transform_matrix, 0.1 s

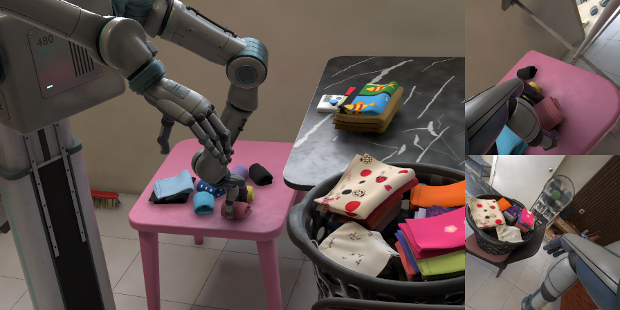R 499 0 980, 0 0 -100, 89 46 0, 93, tips 15 -10 122, 21 103 119, 4 105 123, -13 105 119, -28 101 98. L 53 463 443, -1 -1 -100, 35 -94 0, 65, tips 15 -7 122, 21 -87 123, 4 -88 123, -12 -88 120, -27 -88 104. Camera 1349 -661 1549, -66 58 -48, 69 72 -9
right matrix: -0.464 0.886 0.001 0.499 0.886 0.464 0.000 0.000 0.000 0.001 -1.000 0.980; gripper: 0.093; thumb: 0.015 -0.010 0.122; index: 0.021 0.103 0.119; middle: 0.004 0.105 0.123; ring: -0.013 0.105 0.119; little: -0.028 0.101 0.098
left matrix: 0.935 0.353 -0.008 0.053 0.353 -0.936 -0.007 0.463 -0.010 0.003 -1.000 0.443; gripper: 0.065; thumb: 0.015 -0.007 0.122; index: 0.021 -0.087 0.123; middle: 0.004 -0.088 0.123; ring: -0.012 -0.088 0.120; little: -0.027 -0.088 0.104

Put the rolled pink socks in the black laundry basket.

left matrix: 0.935 0.353 -0.008 0.052 0.353 -0.935 -0.007 0.466 -0.010 0.003 -1.000 0.443; gripper: 0.042; thumb: 0.015 -0.019 0.122; index: 0.021 -0.077 0.123; middle: 0.004 -0.076 0.123; ring: -0.012 -0.077 0.120; little: -0.027 -0.083 0.106
